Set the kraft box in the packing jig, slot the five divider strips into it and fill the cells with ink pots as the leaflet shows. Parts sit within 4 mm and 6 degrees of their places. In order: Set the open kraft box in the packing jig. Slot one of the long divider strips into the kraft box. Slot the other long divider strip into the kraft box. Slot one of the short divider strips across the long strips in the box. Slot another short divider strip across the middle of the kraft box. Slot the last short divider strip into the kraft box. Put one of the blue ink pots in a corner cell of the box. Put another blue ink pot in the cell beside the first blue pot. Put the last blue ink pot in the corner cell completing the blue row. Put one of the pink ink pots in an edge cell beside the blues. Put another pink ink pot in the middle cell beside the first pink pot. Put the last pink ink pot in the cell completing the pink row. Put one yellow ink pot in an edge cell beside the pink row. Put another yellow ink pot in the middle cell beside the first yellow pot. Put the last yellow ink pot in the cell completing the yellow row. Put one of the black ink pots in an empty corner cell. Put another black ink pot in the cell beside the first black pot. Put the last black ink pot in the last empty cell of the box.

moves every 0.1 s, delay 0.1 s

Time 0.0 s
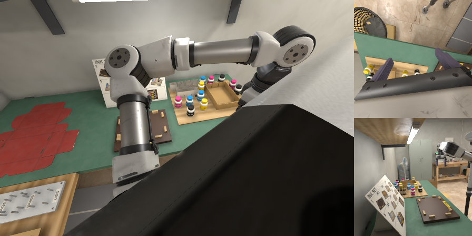C550 R566586322501600500420501439110e475542325 E463550

hold
B500499499
B501495498
B501490496
B502485494
B502481491
B503476489
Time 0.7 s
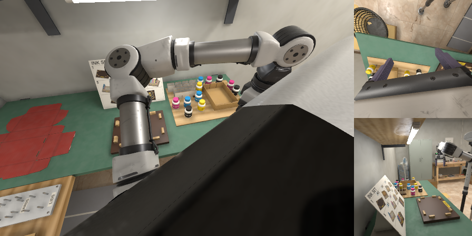C550 R566586322501600500420501439110e476542325 E463550

B504472488
B504469486
B504466485
B504463483
B505460482
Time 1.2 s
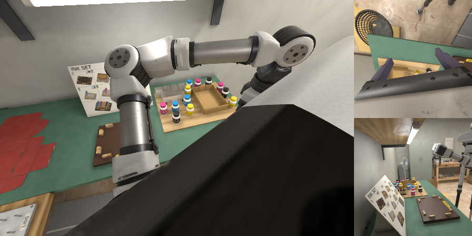C550 R566586322501600500420501439110e476542325 E463550

B505458481
B505458481
B505457481
B505457481
B505457481
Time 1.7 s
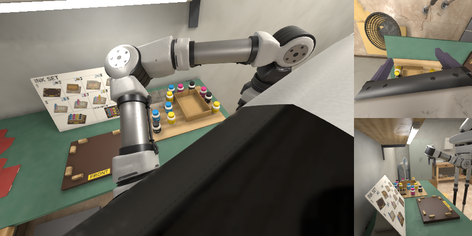C550 R566586322501600500420501439110e476542325 E463550

B505458481
B505460482
B505462483
B504465484
B504468486
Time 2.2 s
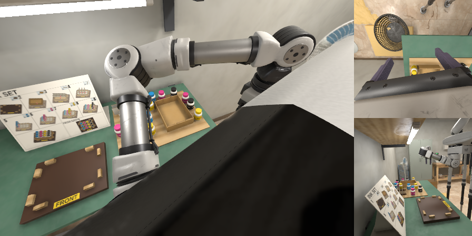C550 R566586322501600500420501439110e475542325 E463550

B503471487
B503474489
B503479491
B502484493
B501489494
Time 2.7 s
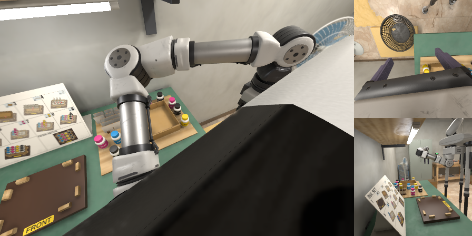C550 R565586322501600500420500439110e475542325 E463550

B501493497
hold
hold
hold
hold
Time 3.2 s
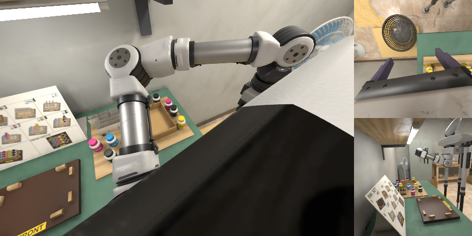C550 R566586322501600500420501439110e475542325 E463550

hold
hold
hold
E511499
E537497
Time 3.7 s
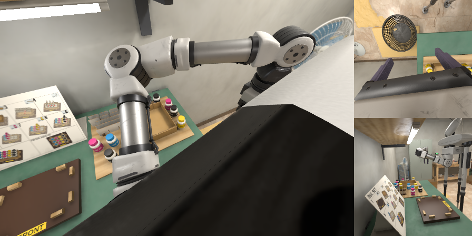C550 R566586322501600500420501440110e476542325 E463550

E571495
E603492
E624491
E632490
E623491
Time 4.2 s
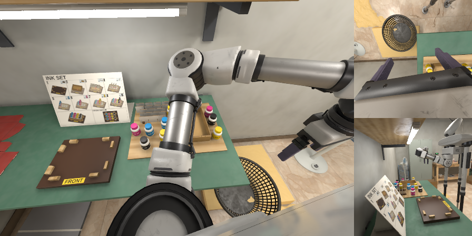C548 R600587286501600499402501481110e520543328 E489548

E600492
E564495
hold
hold
hold
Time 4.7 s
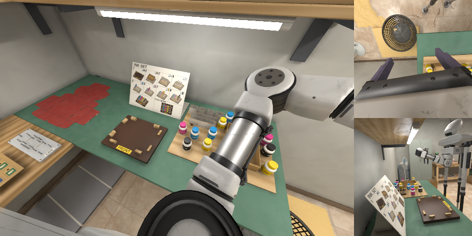C546 R615588242500600499403501523110e560543313 E513546

hold
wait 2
R496504511500500500460
R492509524500500500460
R487513537500501500460
R485516545500502500500
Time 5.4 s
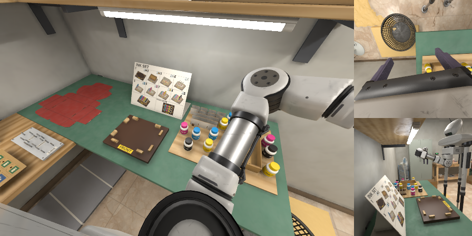C546 R613589246501600499403501524110e557545317 E514546

R484517548500502500460
R483517548500502501460
R483517548501502501460
R483518548501502500463
R484518548500502500500
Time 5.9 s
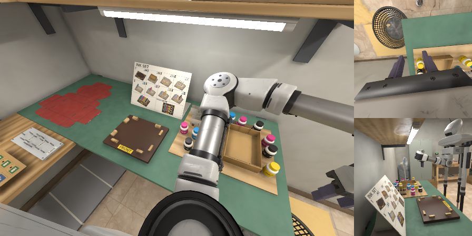C546 R604598271500600499404501527040e536555330 E514546

R484517548500502501500e458508510
R484517548500502501500e456499506
R483517548501502500500
R483517549501502500500
R484517549500502500500
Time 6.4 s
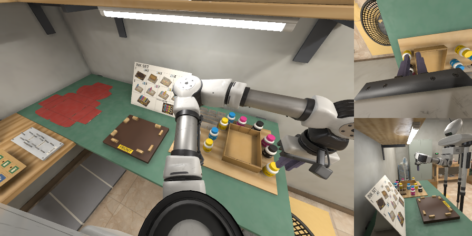C546 R595608298500600499405500531018e513560335 E514546

R484517548500502500500
R483518548501502500500
R483517548501502500500
R484517548500502500500
R484518548500502500500
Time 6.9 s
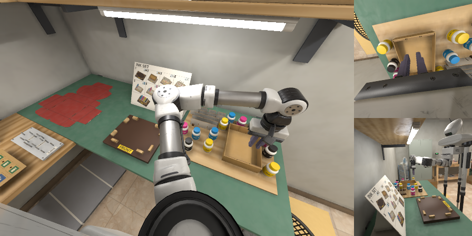C546 R586618324500600500406500535018e496569335 E514546

R484519547501502501500
R485522545501502500500
R487525540
R490526528
R495523514
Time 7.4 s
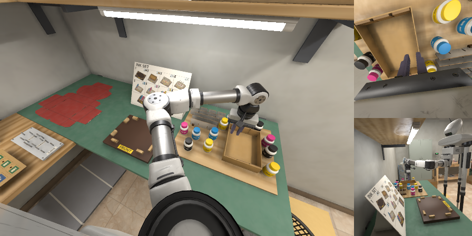C546 R578629349500600500408500538018e488575334 E514546

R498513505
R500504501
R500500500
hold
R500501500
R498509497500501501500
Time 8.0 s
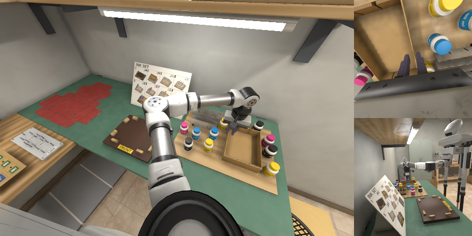C546 R576635353500600500408500538018e487578334 E514546

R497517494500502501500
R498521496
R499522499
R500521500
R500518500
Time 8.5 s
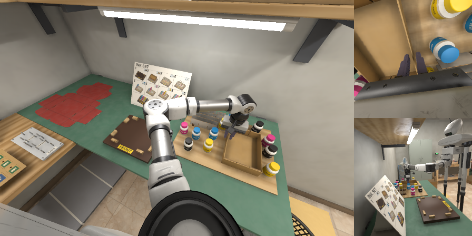C546 R576644351499600500408499540018e487582334 E514546

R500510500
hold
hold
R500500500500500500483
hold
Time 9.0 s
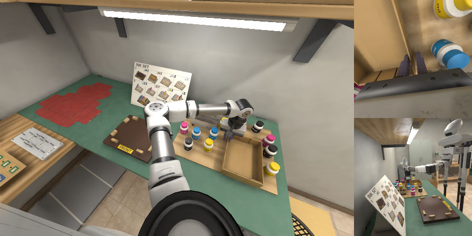C546 R576649351500600500408499540018e487585334 E514546

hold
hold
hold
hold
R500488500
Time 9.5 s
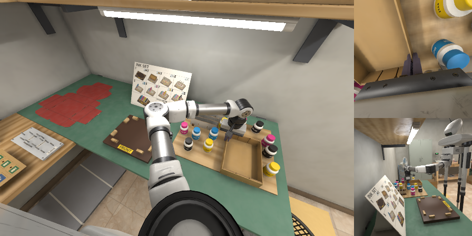C546 R576649351500600500408500539003e487585334 E514546

R500474500500500500504
R500459499e501482501
R498452499
R489452499
R478459499499499500500
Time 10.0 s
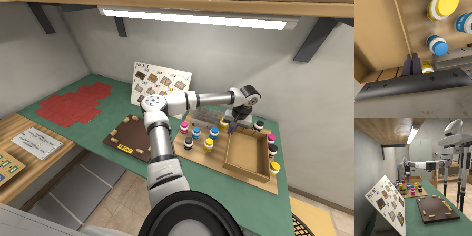C546 R575630351500600500408500540003e486577334 E514546

R463474498499494500500
R452488497500489500500
R448496496500486501500
R449499496499483501500e456503477
R449500497499482500500e457505474
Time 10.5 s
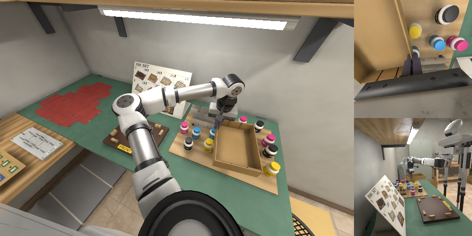C546 R555620350500600501403500526003e468570326 E514546

R449500497500482500500e458504471
R449500497500482500500
R450500497499482500500
R450500496499481500500
R449500496500481500500
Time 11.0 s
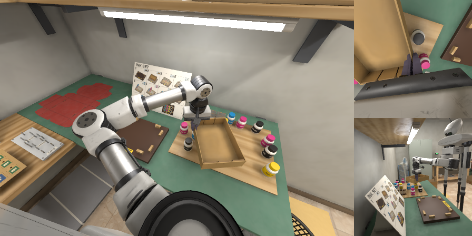C546 R527621348500600500400500492003e446573310 E514546

R449500497500482500500
R449500497499482500500
R450500497499482500500
R450499497500482500500
R450499497500482500500
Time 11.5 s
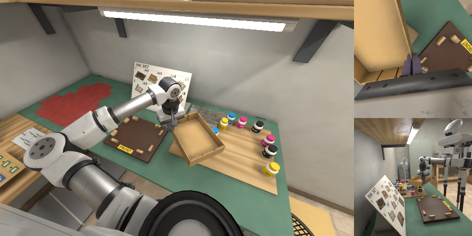C546 R497621346500600500411500455003e430574289 E514546

R449499497500482500500
R449500497500482500500
R450500496500482500500
R450500496500482500500e492504470
R450500497500482500500e494506474
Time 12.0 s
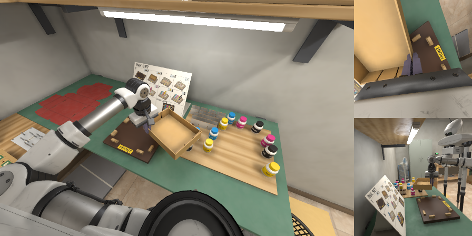C546 R469621344500600500431500428003e423574269 E514546

R450503498500482500500e495503475
R451509497500482500500e496505477
R459522497500485500500
R470533498500489500500
R484533500501494500500
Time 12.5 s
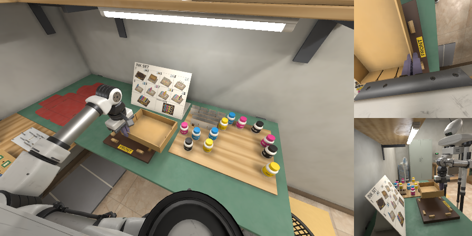C546 R446626343500600500455500411003e420578257 E514546

R495526500
R500515500500500500500
hold
R501500500500500500500
hold
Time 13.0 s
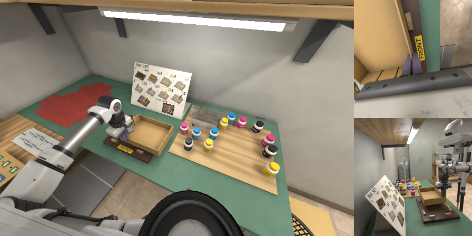C546 R441637343500600500460500408003e420584255 E514546

R499499501
R490499505
R480499511
R470499516
R464499519501501499500
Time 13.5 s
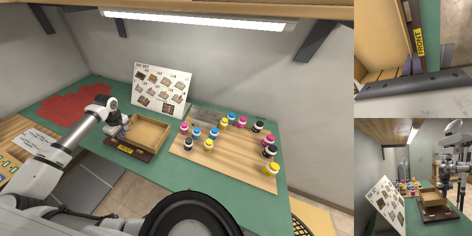C546 R436637346500600500460500408003e420583256 E514546

R468500517
R477500512
R488499506
hold
hold
